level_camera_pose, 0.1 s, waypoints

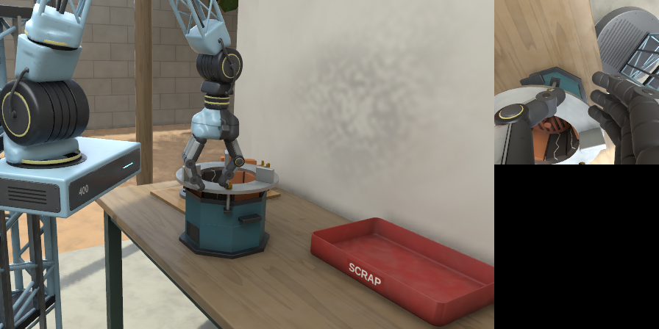R -70 349 1156, -3 100 -1, -97 -4 -24, 38, tips 0 -30 175, 30 31 178, 0 32 178, -30 31 178. Base. Camera 576, 1 26 97, 100 -5 0
R482587539497600499403496476038t500500500i500500500m500500500r500500500 B500500500

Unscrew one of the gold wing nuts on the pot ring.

R487587539496600499403496477040t500498501i500500499r500500499
